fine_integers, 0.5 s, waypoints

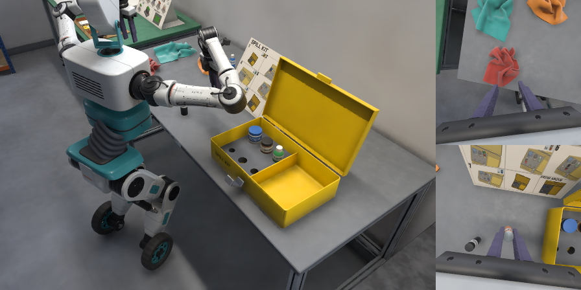R 328 -329 168, 13 -5 -99, -38 -92 -1, 23. L 405 266 229, 9 0 -100, -1 -100 0, 56. Base. Camera -745 -1102 994, 62 44 -65, 58 -82 -1
32772,-32858,16790,30534,-6075,2110,2306,40479,26630,22857,31370,-110,1391,5612,0,0,0

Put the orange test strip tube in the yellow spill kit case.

20885,-46778,16808,27333,-14061,1892,1784,40456,26636,22867,31384,-108,1398,5612,-2,0,-1
